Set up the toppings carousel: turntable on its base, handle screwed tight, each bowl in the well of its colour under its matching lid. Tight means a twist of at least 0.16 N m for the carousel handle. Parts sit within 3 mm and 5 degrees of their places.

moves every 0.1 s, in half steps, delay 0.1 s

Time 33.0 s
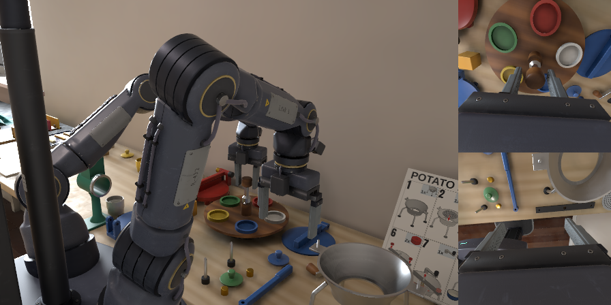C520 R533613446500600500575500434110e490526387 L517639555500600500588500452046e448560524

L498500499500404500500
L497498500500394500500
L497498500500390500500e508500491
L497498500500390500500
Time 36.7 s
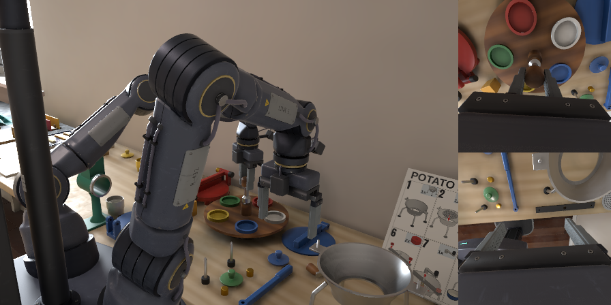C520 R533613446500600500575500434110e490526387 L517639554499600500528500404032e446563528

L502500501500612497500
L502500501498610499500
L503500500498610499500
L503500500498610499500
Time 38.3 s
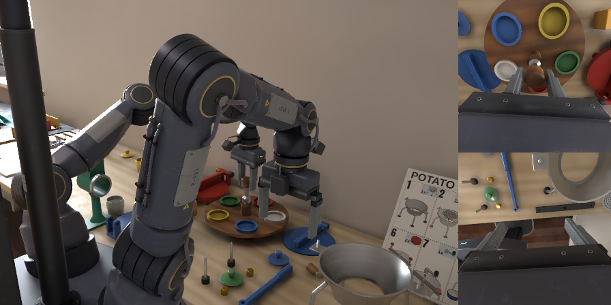C520 R533613446500600500575500434110e490526387 L517640555500600500438500578041e442570536

hold
hold
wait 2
L497498497500454500500
L497498497500408500500
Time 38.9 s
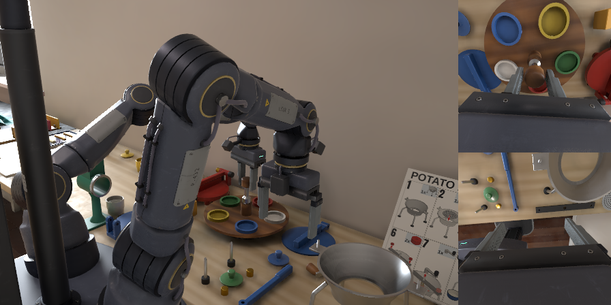C520 R533613446500600500575500434110e490526387 L517640554500600500428500569041e442570536

L497498500500390500500
L497498500500388500500
L498498499500388500500
L498498499500388500500
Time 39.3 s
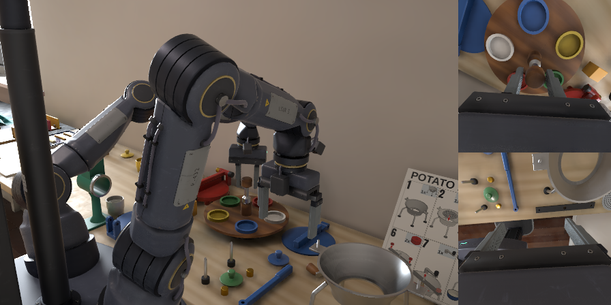C520 R533613446500600500575500434110e490526387 L517640554500600500400500495041e443567533

L497498500500388500500e504494493
L497498500500386500500
L497500500500388500500
L498498499500388500500
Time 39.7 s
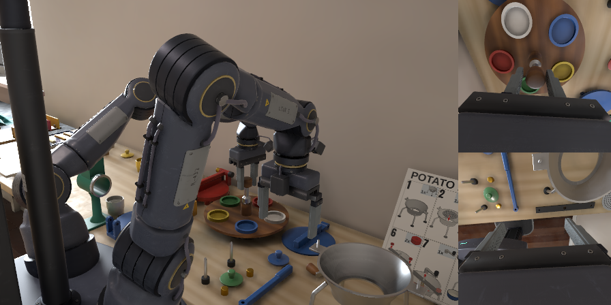C520 R533613446500600500575500434110e490526387 L517640555500600500437500423041e444565531

L498498499500388500500
L498498499500390500500
L498498499500388500500
L497498500500388500500
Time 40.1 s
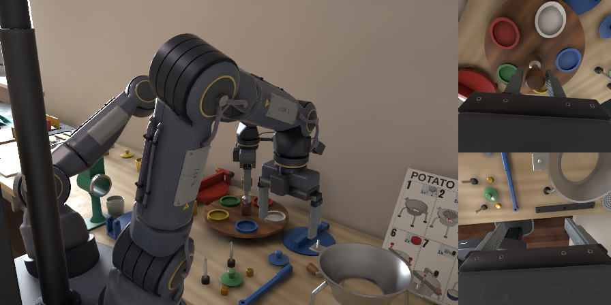C520 R533613446500600500575500434110e490526387 L518640554500600500515500401041e446563528

L497498500500388500500
L497498497500388500500
L497498497500390500500
L498498499500390500500e508500491
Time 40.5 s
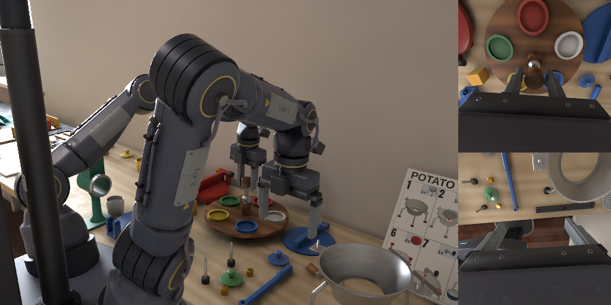C520 R533613446500600500575500434110e490526387 L517640554500600500583500445041e448561524

L497498500500388500500
L497500500498390499500
L498500499498390499500
L498498499500390500500
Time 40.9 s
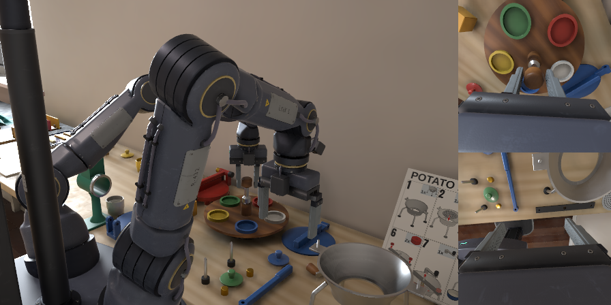C520 R533613446500600500575500434110e490526387 L517640555500600500597500524041e449560521

L498498499500388500500
L497498500500386500500
L496498499500390500500
L496498499500392500500
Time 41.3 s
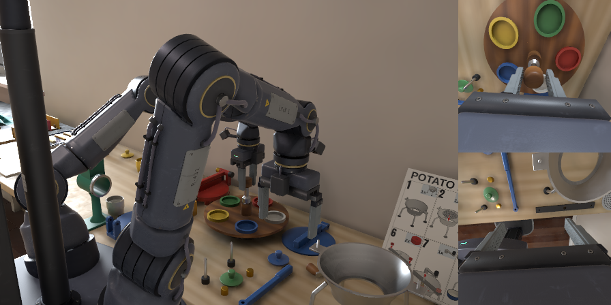C520 R533613446500600500575500434110e490526387 L518640555500600500556500583041e451559518

L498498499500412500500
L498498499500436500500
L497498500500466500500
hold
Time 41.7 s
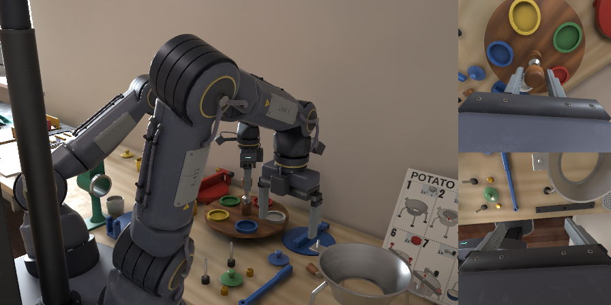C520 R533613446500600500575500434110e490526387 L518639554500600500500500600041e454559514

L497500500
L498500499500502500480
hold
hold
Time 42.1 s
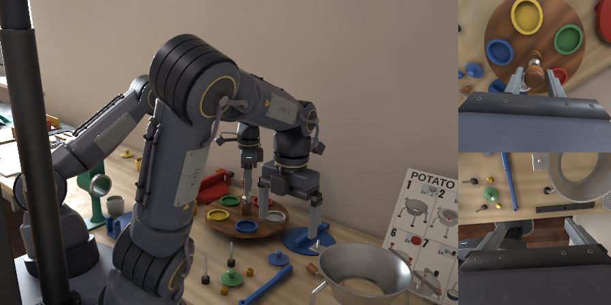C520 R533613446500600500575500434110e490526387 L518640554500600500499500600041e454559514

hold
hold
hold
L496498502500506500500
L496498502500544500500
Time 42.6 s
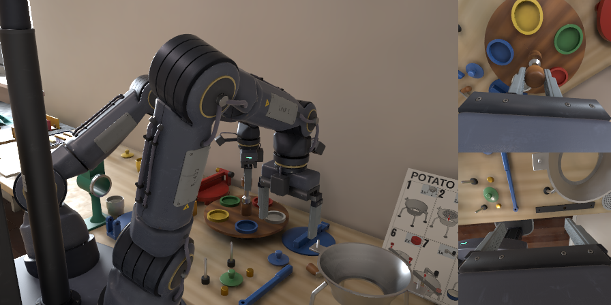C520 R533613446500600500575500434110e490526387 L518640554500600500500500600032e454559514

L496498502500584500500
L496498502501606498500
L496498502501608498500
L497498503500610500500
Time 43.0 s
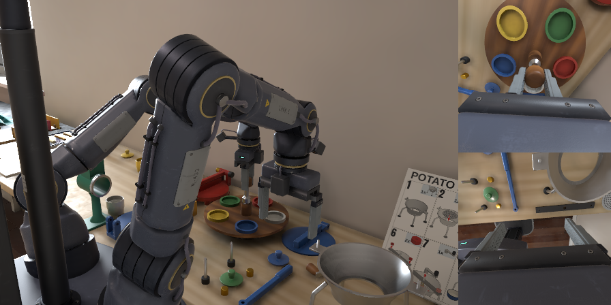C520 R533613446500600500575500434110e490526387 L518640554500600500548500588032e452559517

L497498503501610498500
L497498503501608498500
L499498504501608498500
L499498504501610498500
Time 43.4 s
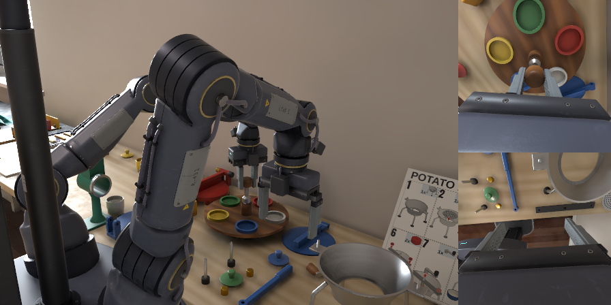C520 R533613446500600500575500434110e490526387 L517640554500600500599500515032e449560521

L499498504501608498500
L500498506500608497500e489512525
L502498504500608497500
L502498504500610497500
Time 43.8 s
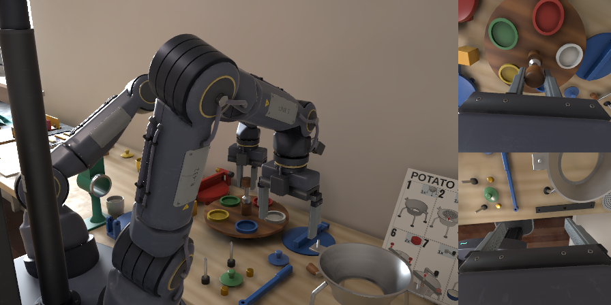C520 R533613446500600500575500434110e490526387 L517640554499600499580500440032e447561525

L502498504500612497500
L503498503500608497500
L503498503500608497500
L504498501500612497500
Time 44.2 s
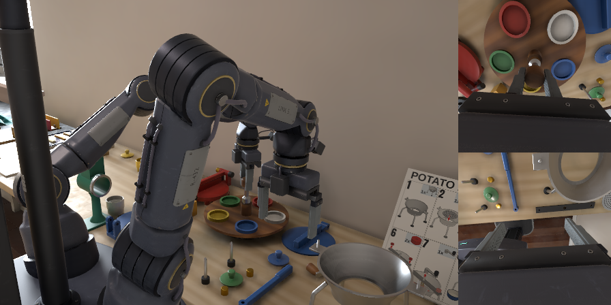C520 R533613446500600500575500434110e490526387 L517640554499600500513500401032e446563528

L504498501498610496500
L504500501498610496500
L503498500498612499500
L503498500498610499500
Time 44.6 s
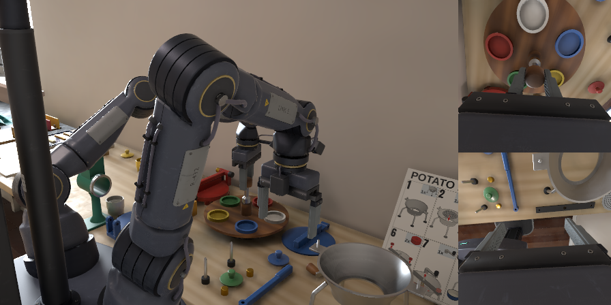C520 R533613446500600500575500434110e490526387 L517640555500600500445500417032e444564530

L503500497498610499500e495518519
L503500497498608499500
L503500497498608499500
L500500497498608499500
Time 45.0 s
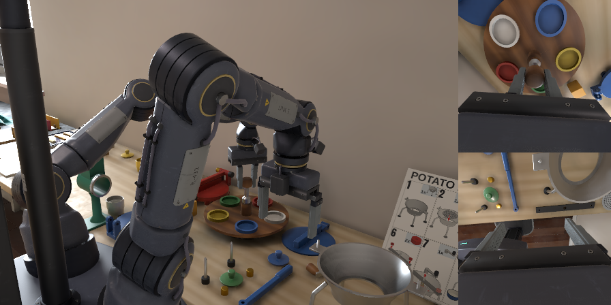C520 R533613446500600500575500434110e490526387 L517640555500600500400500492032e443568534

L500500497500608500500
L500500497500610500500
L500500497500602500510
L497498497500566500509
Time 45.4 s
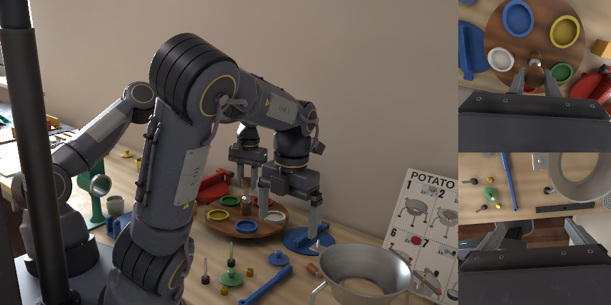C520 R533613446500600500575500434110e490526387 L518640555500600500425500567032e442570536

hold
L498498499
hold
hold
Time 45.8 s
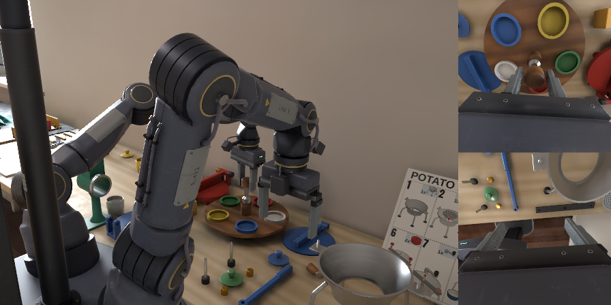C520 R533613446500600500575500434110e490526387 L517640554500600500439500579041e442570536

hold
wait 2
L497498500500454500500
L497498500500408500500
L498498499500388500500e504496493
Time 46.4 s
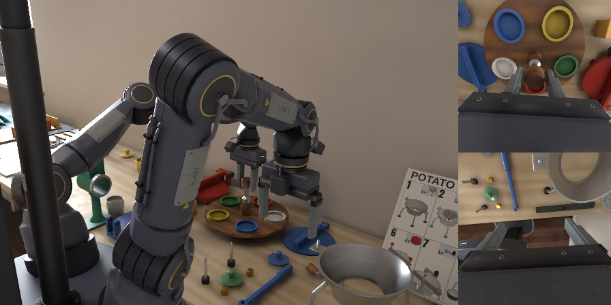C520 R533613446500600500575500434110e490526387 L517640555500600500416500555041e442569535

L498498499500390500500
L498498499500388500500
L498498499500388500500
L496500499500388500500
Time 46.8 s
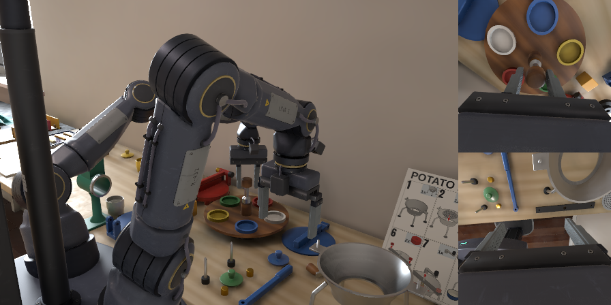C520 R533613446500600500575500434110e490526387 L518640554500600500403500476041e443567533

L497498500500386500500
L498498499500388500500
L498498499500388500500
L497498497500388500500
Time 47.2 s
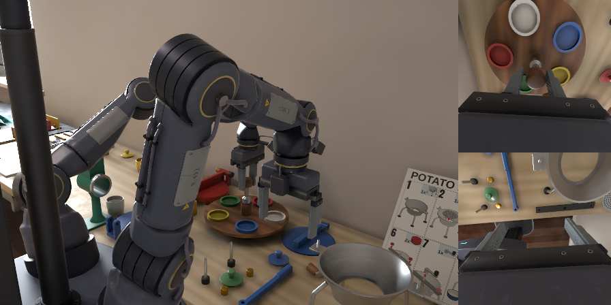C520 R533613446500600500575500434110e490526387 L518640555500600500444500417041e444565531

L496498499500386500500
L497498500500390500500
L497498500500390500500
L498498499500390500500e508498491
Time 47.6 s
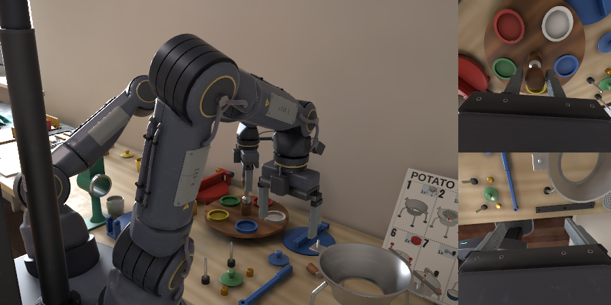C520 R533613446500600500575500434110e490526387 L517640555500600500534500406041e446562527

L498498499500388500500
L497500500500386500500
L498498499500390500500
L497498497500390500500
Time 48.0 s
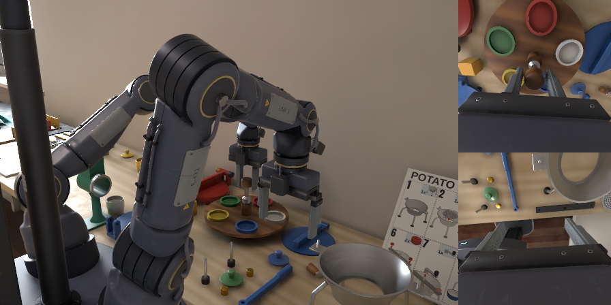C520 R533613446500600500575500434110e490526387 L517640555500600500592500461041e448561524

L498498499500388500500
L497498500500388500500
L497500500500388500500
L498500499500390500500
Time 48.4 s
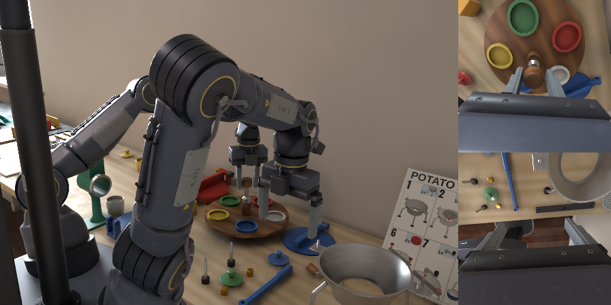C520 R533613446500600500575500434110e490526387 L517640555500600500591500541041e450560520

L498498499500386500500
L498498499501386498500
L496498499500392500500
L496498499500414500500
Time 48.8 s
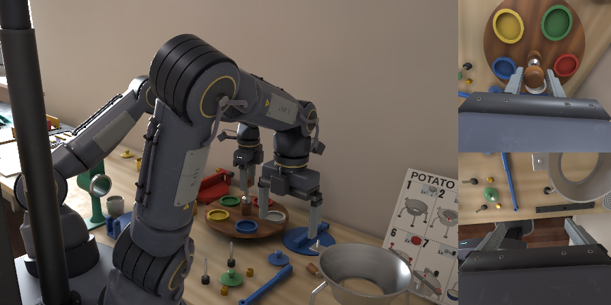C520 R533613446500600500575500434110e490526387 L517640554500600500531500595041e453559516

L497498500500436500500
L497500500500466500500
hold
hold
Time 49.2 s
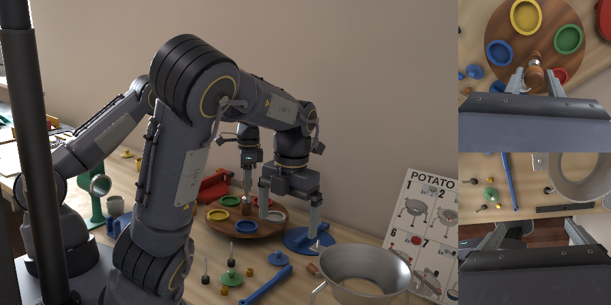C520 R533613446500600500575500434110e490526387 L517640555500600500500500600041e454559514

L498498499500500500480
hold
hold
hold
hold
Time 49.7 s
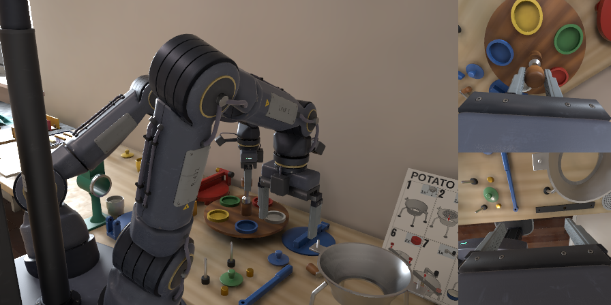C520 R533613446500600500575500434110e490526387 L518640554500600499500501600033e454559514

hold
L497498500501508498500
L497498500501546498500
L496498502500586500500
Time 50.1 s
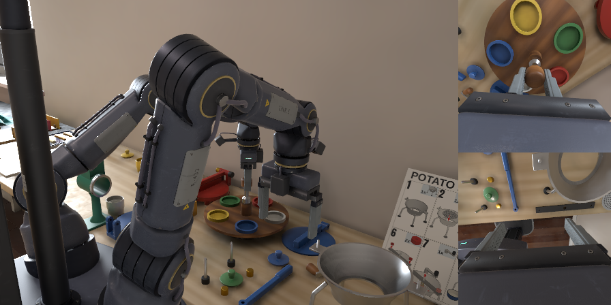C520 R533613446500600500575500434110e490526387 L518640554500600500507500600032e454559514

L496498502500602500500
L496498502501606498500e487504525
L497498503501608498500
L497500503501610498500
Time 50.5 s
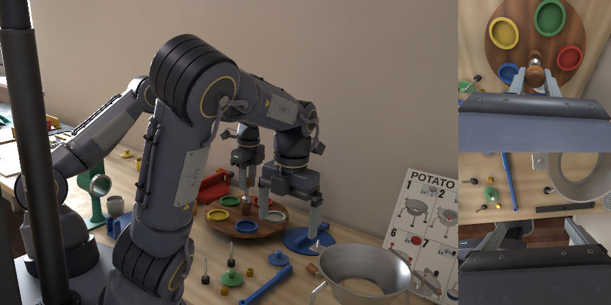C520 R533613446500600500575500434110e490526387 L517640554500600499581501559032e451560519

L497500503501606498500
L499500504501606498500
L499500504501608498500
L499500504500608497500
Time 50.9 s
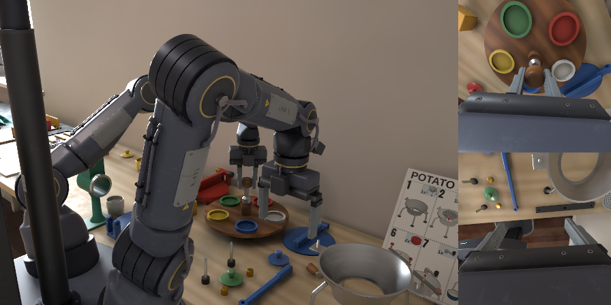C520 R533613446500600500575500434110e490526387 L517640554499600500600501494032e449560522

L500500506500608497500
L502500504500608497500
L502500504500608497500
L502500504500606497500
